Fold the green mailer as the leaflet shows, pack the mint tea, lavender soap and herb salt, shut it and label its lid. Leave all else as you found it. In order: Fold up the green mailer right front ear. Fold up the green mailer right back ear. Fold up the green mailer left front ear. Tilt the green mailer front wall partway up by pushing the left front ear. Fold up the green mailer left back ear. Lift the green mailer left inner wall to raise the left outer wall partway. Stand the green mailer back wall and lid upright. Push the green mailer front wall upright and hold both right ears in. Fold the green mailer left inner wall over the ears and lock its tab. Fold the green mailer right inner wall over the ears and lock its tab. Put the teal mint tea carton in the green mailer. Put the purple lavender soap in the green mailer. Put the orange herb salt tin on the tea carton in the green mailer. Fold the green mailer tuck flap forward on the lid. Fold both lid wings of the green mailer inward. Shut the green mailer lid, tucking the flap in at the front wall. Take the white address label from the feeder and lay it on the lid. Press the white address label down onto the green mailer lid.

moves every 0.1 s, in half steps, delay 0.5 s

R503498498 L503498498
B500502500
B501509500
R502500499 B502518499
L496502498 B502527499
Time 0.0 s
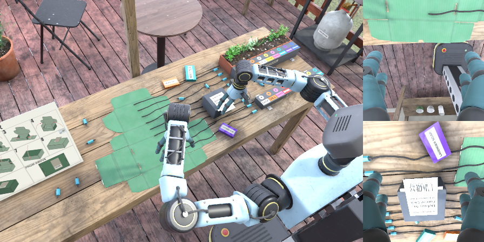C555 R576757453500600500413500451112t519434631i519566631m481566631r481434631e651711442 L509735381500600500587500549112t519566631i519434631m481434631r481566631e511696306

B502535499
B503542498
B504548498
B505553498
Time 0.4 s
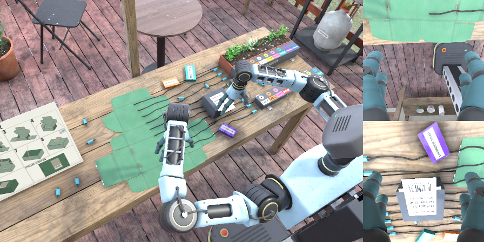C555 R575757452500600500413500451112t519434631i519566631m481566631r481434631e650711442 L508735380500600500587500549112t519566631i519434631m481434631r481566631e510696305

B505558498
B505561498
R501498497 B505562498
B505562497
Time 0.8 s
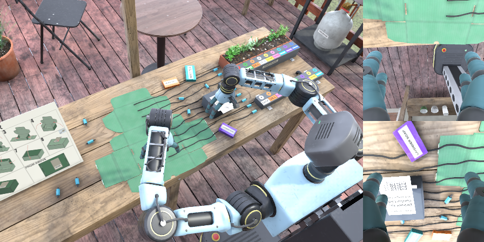C555 R560757445500600500412500452112t519434631i519566631m481566631r481434631e637711435 L493735374500600500588500548112t519566631i519434631m481434631r481566631e496696299

B505561497
B504558498
B504554498
B504549498
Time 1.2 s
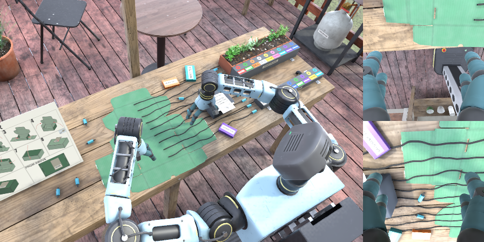C555 R537757435500600500412500452112t519434631i519566631m481566631r481434631e615711425 L469736364500600500588500548112t519566631i519434631m481434631r481566631e474696290

B504544498
B503537499
B502529499
B501520499
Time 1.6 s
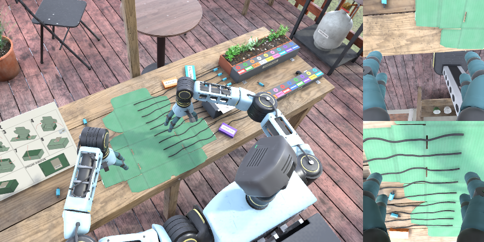C555 R516757426500600500412500453112t519434631i519566631m481566631r481434631e592711414 L448736355500600500588500547112t519566631i519434631m481434631r481566631e449696281

B501512499
L507496500
hold
hold
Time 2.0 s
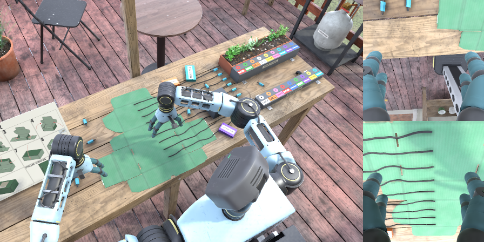C555 R498757418501600500411500454112t519434631i519566631m481566631r481434631e575711407 L429736348500600500589500547112t519566631i519434631m481434631r481566631e431696274

hold
hold
hold
hold
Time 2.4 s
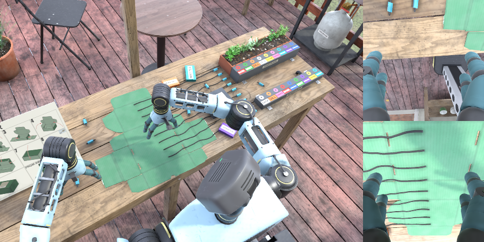C555 R494757417500600500411500454112t519434631i519566631m481566631r481434631e570711404 L426735346500600500589500546112t519566631i519434631m481434631r481566631e425696271

hold
hold
R501500502501500502500
R494504509504500507500
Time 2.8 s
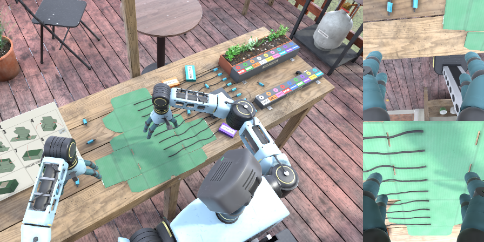C555 R494757417500600500411500454112t519434631i519566631m481566631r481434631e569711404 L426735346500600500589500546112t519566631i519434631m481434631r481566631e426696271

R481512522511500514500
R468520539518498522500
R454526555526496531500
R442526569536492539500
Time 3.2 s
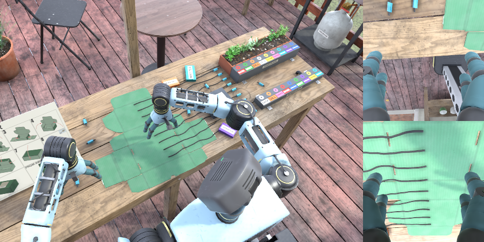C555 R494757417500600500411500454112t519434631i519566631m481566631r481434631e569711404 L426735346500600500589500546112t519566631i519434631m481434631r481566631e426696271

R431522581544488548500
R423512588553480554500e519542504
R418498587560472559500e524548504
R414484577570462562500e524548504
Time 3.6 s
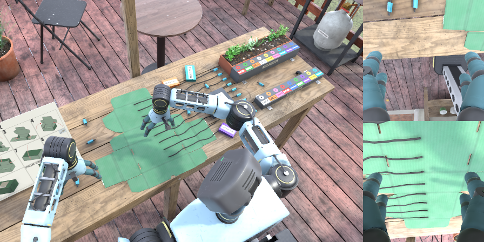C555 R490759421492599507412496453112t519434631i519566631m481566631r481434631e570712404 L426735346500600500589500546112t519566631i519434631m481434631r481566631e426696271

R416470558577452563500e527552502
R421458524581440562500
R431450484587430559500
R445432457597420553500
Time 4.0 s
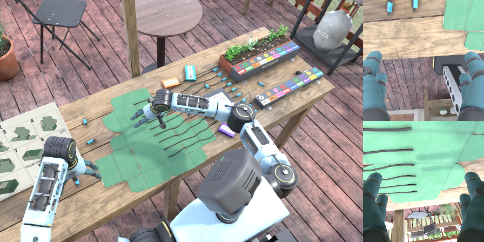C555 R476763436464588529419485443112t519434631i519566631m481566631r481434631e571717405 L426735346500600500589500546112t519566631i519434631m481434631r481566631e426696271

R463400452620412541500
R485378453645408527500
R508394448658406512500e511468510
R535444443658404493500e508462509
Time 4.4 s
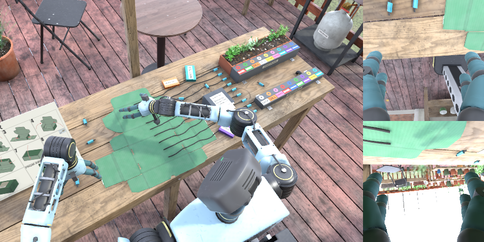C555 R460757446426551544445492417112t519434631i519566631m481566631r481434631e576725405 L426735346500600500589500546112t519566631i519434631m481434631r481566631e426696271

R562506449650406472500e505464508
R591558471636410453500e504462507
R618590504622416438500e505458504
R644600535604426425500e505456504
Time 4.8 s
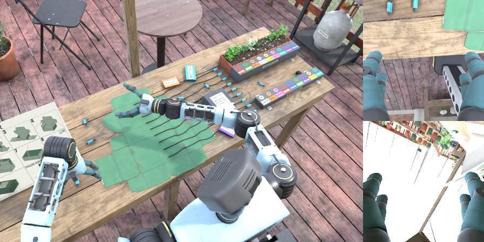C555 R453739438402507518488550414112t519434631i519566631m481566631r481434631e580728406 L426735346500600500589500546112t519566631i519434631m481434631r481566631e426696271

R663594561587436420500e502460503 Le499500503
R674574575569448419500e501464502 Le499500503
R675552579553460419500e498468501
R664532574542470424500e497472499
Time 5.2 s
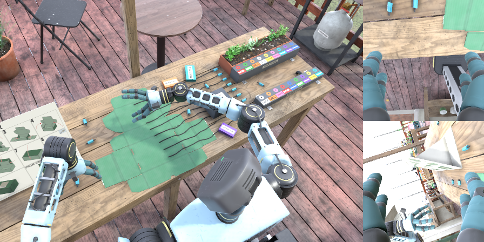C555 R461738430405521478526594479112t519434631i519566631m481566631r481434631e583722408 L426735346500600500589500546112t519566631i519434631m481434631r481566631e426696271

R644514563531478433500e493474497
R619502551521486447500e492482498
R588494535513492461500e496490498
R555494520508496476500e494494499
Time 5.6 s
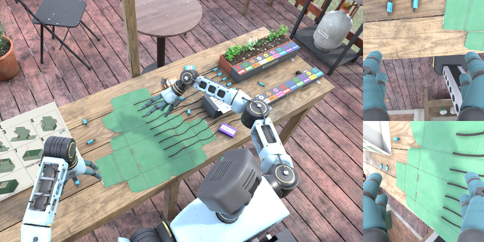C555 R492757439442577473560563549112t519434631i519566631m481566631r481434631e585715408 L426735346500600500589500546112t519566631i519434631m481434631r481566631e425697271

hold
hold
hold
hold
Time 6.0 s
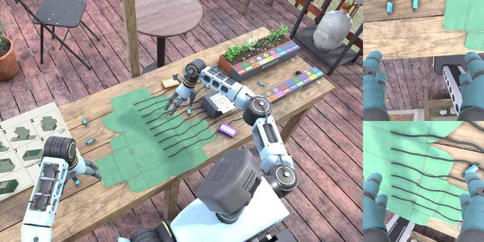C555 R516760451477596483570528566112t519434631i519566631m481566631r481434631e586711409 L426735346500600500589500546112t519566631i519434631m481434631r481566631e426697271

hold
hold
R503498498
R505498497
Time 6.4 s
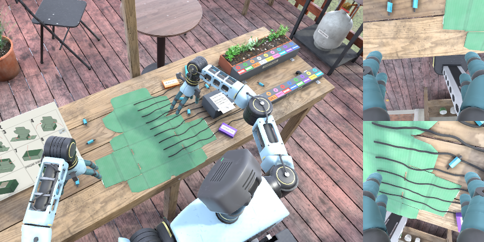C555 R521760452485598486571521567112t519434631i519566631m481566631r481434631e586710409 L426735346500600500589500546112t519566631i519434631m481434631r481566631e426697271

hold
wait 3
L500500504501504502500
L501504516506510506500
L500508533512520511500
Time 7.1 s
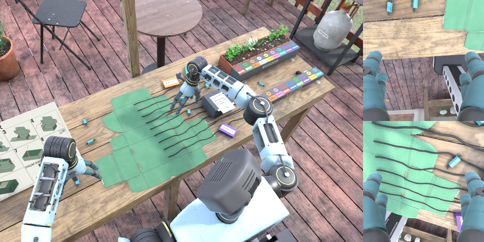C555 R521760452485598486571521567112t519434631i519566631m481566631r481434631e586710409 L426735346500600500589500546112t519566631i519434631m481434631r481566631e426697271

L500512552520532516500e500486514
L501514573527546523500
L504516592531562530500
R503500498 L512516610534578540500
L525512626539594547500e500486538
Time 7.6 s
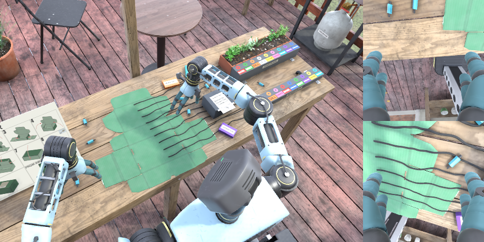C555 R521760452485598486571521567112t519434631i519566631m481566631r481434631e586710409 L426736347499600501590500544112t519566631i519434631m481434631r481566631e425697272

L548506640543610553500e500486542
L578500647547624560500e501486547
L617498646550640568500e501490554
L662494634557654575500e502498560
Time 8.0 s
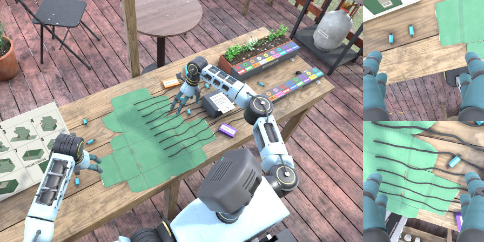C555 R521760452485598486571521567112t519434631i519566631m481566631r481434631e586709409 L425738359489598515597508521112t519566631i519434631m481434631r481566631e425694275

L708492610563666581500e503500562
L733480585576674591500
L744466555591678604500
L746462516608678609500
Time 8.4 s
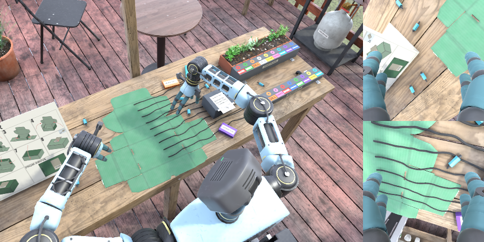C555 R521760452485598486571521567112t519434631i519566631m481566631r481434631e587709409 L431740384480586547587538467112t519566631i519434631m481434631r481566631e425692283

L714458491614658606500
L669464479611634594500
L628476474604616586500e509534560
L602502467598606585500e511540559
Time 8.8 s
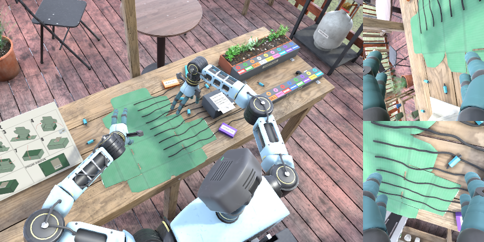C555 R521760452485598486571521567112t519434631i519566631m481566631r481434631e587709409 L463738406509559581505581441112t519566631i519434631m481434631r481566631e426690294

L586536453592608586500e514544560
L568568439587614590500e519540561
L541594434576618591500e525538562
L509610443566614593500e529534562
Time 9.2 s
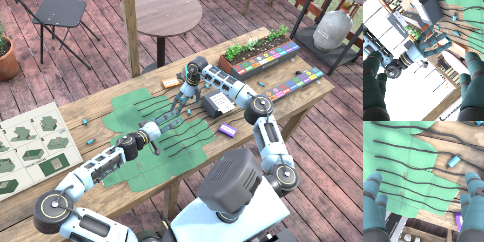C555 R521760452485598486571521567112t519434631i519566631m481566631r481434631e587709409 L502730408561529574432567530112t519566631i519434631m481434631r481566631e428693306

L473616460556604593500e529540557
L445612480546592592500e530534552
L425600497538580587500e529538546
L413584512529568583500e532530544
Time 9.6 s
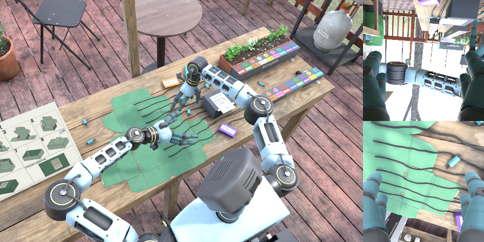C555 R521760452485598486571521567112t519434631i519566631m481566631r481434631e587709409 L519734401585535540458499591112t519566631i519434631m481434631r481566631e430699316

L408564520522556576500e528532537
L411546523515546569500e528526534
L418530523509536560500e525522529
L430520520507528552500e522520524
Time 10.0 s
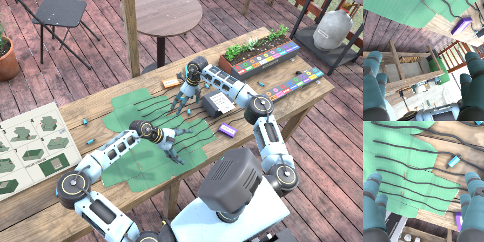C555 R521760452485598486571521567112t519434631i519566631m481566631r481434631e587709409 L516755392570571506532461586112t519566631i519434631m481434631r481566631e435706326

Re493500500 L444512516505520542500e519518519
L458506512503514531500e512512511
Re491504501 L471502506502508522500e511508510
hold
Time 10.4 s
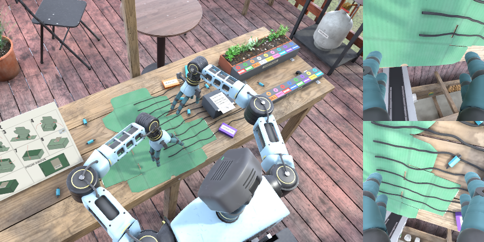C555 R521759452485598486571521567112t519434631i519566631m481566631r481434631e587709409 L500768395531595499576475560112t519566631i519434631m481434631r481566631e440711332

hold
hold
hold
hold
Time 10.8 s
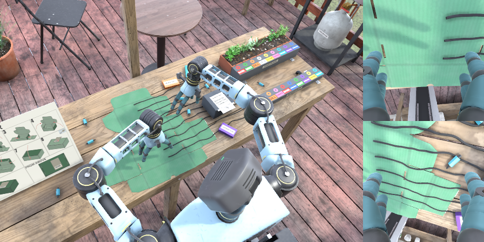C555 R521760452485598486571521567112t519434631i519566631m481566631r481434631e587710409 L489771398505600499588496548112t519566631i519434631m481434631r481566631e443714335

hold
L501498497
hold
hold
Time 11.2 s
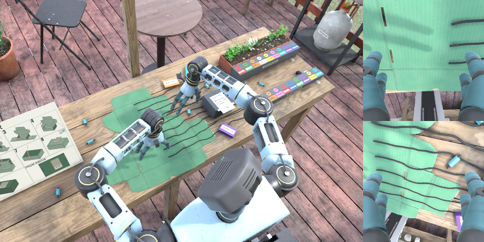C555 R521760452485598485571521567112t519434631i519566631m481566631r481434631e587710409 L487771399500600500589500546112t519566631i519434631m481434631r481566631e443715336

L501498497
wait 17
R501506497t500508500i500492500m500492500r500508500 L501502497t500492500i500508500m500508500r500492500
R501512497t500512500i500488500m500488500r500512500 L501506497t500488500i500512500m500512500r500488500
R499516498t500511500i500489500m500489500r500511500 L499508498t500489500i500512500m500512500r500488500
R498518497t500511500i500489500m500489500r500511500 L499508498t500489500i500511500m500511500r500489500
R498518497t500511500i500489500m500489500r500511500 L499508498t500489500i500511500m500511500r500489500
R499520498t500511495i500489497m500489497r500511497 L498508497t500489496i500511497m500511497r500489497
R501518497t500511489i500489492m500489492r500511492 L498508497t500489489i500511491m500511491r500489491
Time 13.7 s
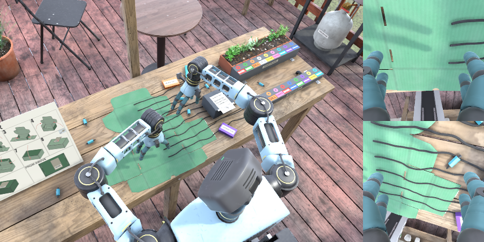C555 R521760452485598485571521567108t519438631i519562632m481562631r481438632e587710409 L487771398500600500589500546108t519562631i519438631m481438631r481562631e443715336

R501518497t500516482i500487485m500487485r500513485 L499508498t500484482i500514485m500514485r500486485
R499518498t500514485i500485483m500485483r500515483 L499508498t500486484i500515483m500515483r500485483
R499518498t500502499i500496499m500496499r500504499 L499508498t500499500i500504499m500504499r500496499
R498518497t500505498i500488495m500488495r500512495 L499508498t500495499i500512495m500512495r500488495
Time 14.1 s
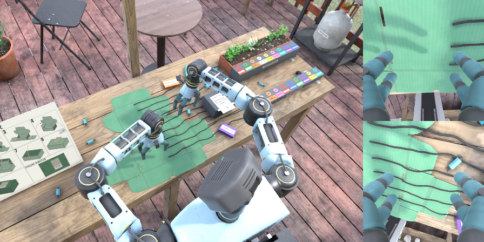C555 R521764452485598485571521567079t519453631i519549631m481549631r481451631e586711409 L487773399500600500589500546079t519547631i519451631m481451631r481549631e443715336

R498518497t500501499i500499499m500499499r500501499 L499508498t500498499i500501499m500501499r500499499
R498518497t500509493i500489493m500489493r500511493 L499508498t500490493i500511494m500511494r500489494
R501518497t500512493i500484491m500484491r500516491 L499508498t500488492i500516491m500516491r500484491
R501518497t500500499i500501499m500501499r500499499 L499510498t500501498i500499496m500499496r500501496
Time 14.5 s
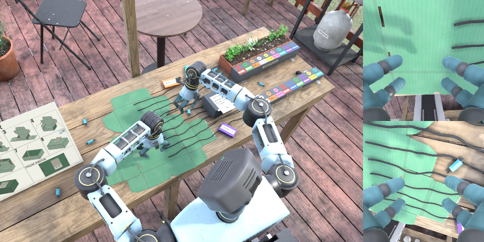C555 R521767453485598485571521567045t519471614i519532617m481532617r481468617e586713409 L486775399500600500589500546045t519529614i519468617m481468617r481532617e443716335

R499518498t500495501i500505498m500505498r500495498 L499510498502500499500t500501499i500501496m500501496r500499496
R498518497i500509500m500509500r500491500 L499510498t500506501i500492499m500492499r500508499
R498518497 L498508497t500504502i500494501m500494501r500506501
R498518497502498499500 L498508497t500504501
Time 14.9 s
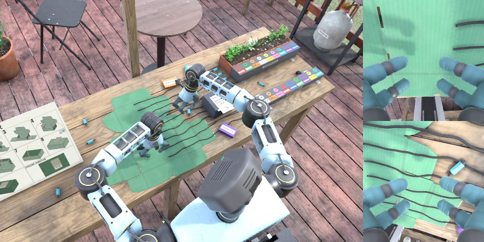C555 R520771453485598485571521567034t519475612i519525615m481526615r481475615e586715409 L486776399500600500589500546033t519525613i519475615m481475615r481525615e443717335

R499518498 L498508497t500502501
R499518498 L499508498
R501520497 L497512499
R501534497 L499536498
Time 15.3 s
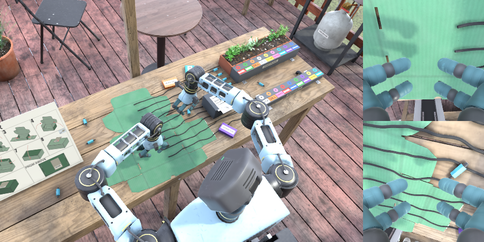C555 R520774453485598485571521567037t519473612i519527612m481527612r481473612e585716408 L486778399500600500589500546032t519525611i519476611m481476611r481524611e443718335

R501544497 L499560498
R501544497 L501570497
R501532497 L502562499
R501516497 L501540497
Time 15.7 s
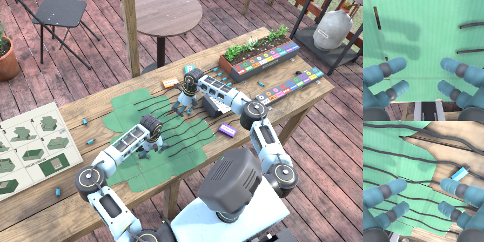C555 R519777453485598486570520568039t519473612i519528612m481528612r481472612e584718408 L485780399500600500589500546039t519528612i519472612m481472612r481528612e443718335

R502506496
hold
hold
hold
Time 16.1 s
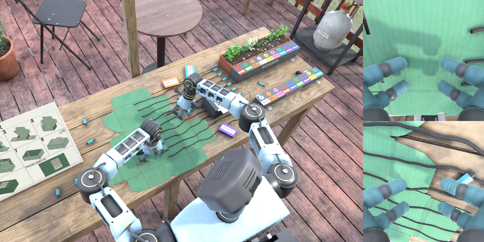C555 R519785453485598486570520568039t519473612i519528612m481528612r481472612e583721408 L485790399500600500589500546039t519528612i519472612m481472612r481528612e443722335

hold
hold
R497498499
hold
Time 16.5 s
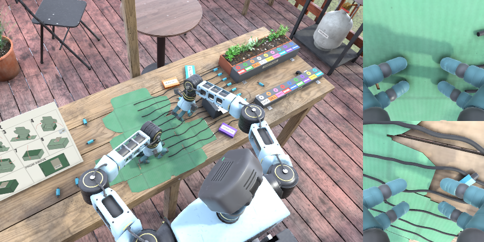C555 R520786453485598486570520568039t519473612i519528612m481528612r481472612e583722408 L485792399500600501589500546039t519528612i519472612m481473612r481528612e444724335

hold
Lm500499501
hold
Li500499501
hold
R502498496498500501500
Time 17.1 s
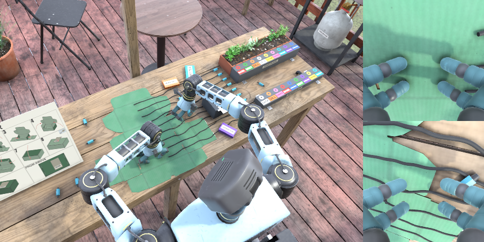C555 R519786453485598486570520568039t519473612i519528612m481528612r481472612e582722407 L485792399500600501589500546039t519528612i519473612m481473612r481528612e444724335

R505496492497502502500
R505512492500502500500
R501540494507500493500
R490548492511500488500
R474528485510500489500 Lm500498502
R474502485500500500500
R486488490487498520500
R498482497481498541500
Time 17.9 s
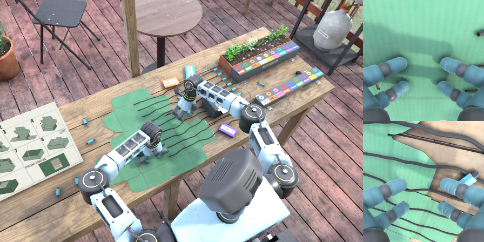C555 R520786452485598485571521567039t519473612i519528612m481528612r481472612e583722408 L485792399500600501589500546039t519528612i519472612m481473612r481528612e444724335

R501480497488500557500 Lr500501501
R496478498499506562500 Lt500501501i500498502
R495478496504516563500i500498498
R492480498509530556500
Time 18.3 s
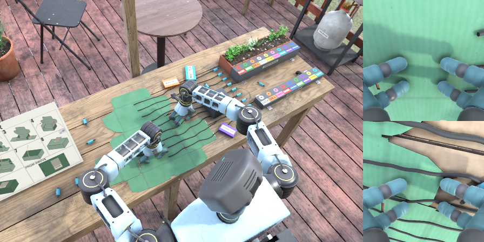C555 R517792450490599490572515568039t519473612i519528612m481528612r481472612e580724407 L485792399500600501589500546039t519528612i519472612m481473612r481528612e444724335

R487486501509550541500i500497498e590510486
R480490503509568525500i500498498
R476494503504580510500i500499499
R478494509495576503500i500501500 Li500499501
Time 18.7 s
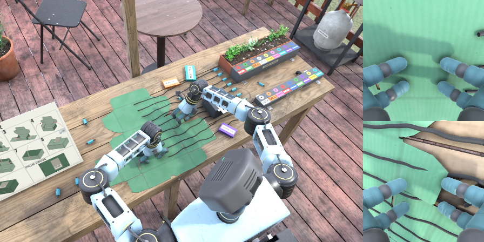C555 R516789450467593482565536566040t519473612i519529613m481528612r481472612e592727408 L485792399500600500589500546039t519527612i519472612m481472612r481527612e444724335

R483494522482560502500i500501501
R490490525473536503500
R492476514466512502500
R482462495467490504500 Lm500498502r500502501
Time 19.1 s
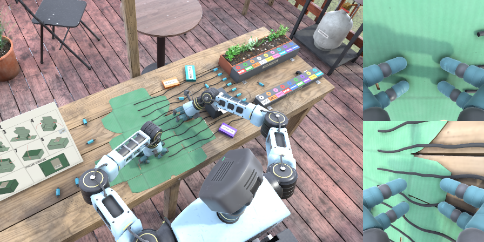C555 R513786451438578502568553551038t519473612i519527612m481528612r481472612e609729406 L485792399500600501589500546039t519528612i519472612m481472612r481527612e444724335

R468452480475476506500
R453452470485470507500
R441458462494470509500
R431472458498470508500
